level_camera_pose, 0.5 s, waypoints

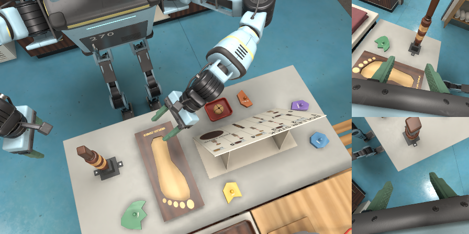R -392 683 197, 0 100 0, 11 0 -99, 80. L -48 749 258, -66 65 -38, -49 1 87, 66. Base. Camera 1052, 0 93 37, 100 0 0
R402671299500600500511500401080 L488687314434565462451501587066 B500500500

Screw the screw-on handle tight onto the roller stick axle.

R402671299500600500510500401080 L488687314434565463452501588066
